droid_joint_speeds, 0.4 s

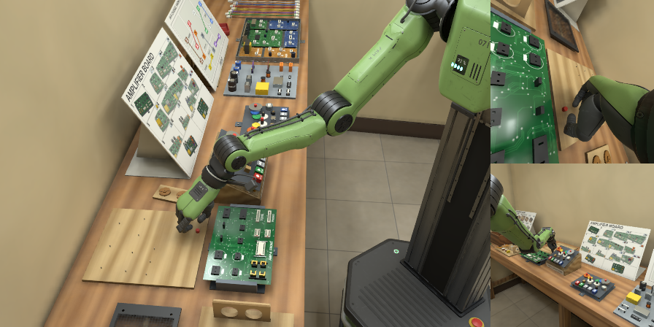R joints 42 5 51 -54 -18, 713 -228 20, 5 -25 -97, 98 20 -1, 8, tips 17 31 106, 18 64 108, 6 44 74, -10 40 66. Torso joints 714. Base. Camera 1008 538 894, -39 -66 -64, -85 52 -2

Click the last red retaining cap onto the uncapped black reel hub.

[-0.01, -0.04, 0.02, -0.01, -0.03, 0.92, 0.000, 0.000, 0.000, 0.000, 0.000, 0.000, 0.000, 0.000, 0.000, 0.000, 0.000, 0.000, 0.000, 0.000, 0.000, 0.000]
